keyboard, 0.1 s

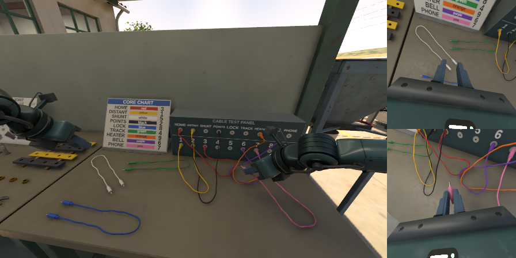R 190 324 354, -33 76 56, 86 0 51, 11. L -358 234 370, 9 79 60, 99 -2 -13, 26. Base. Camera 465, 0 43 90, 100 0 0

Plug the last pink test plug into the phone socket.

R> d26 r4 w1 e3 x11
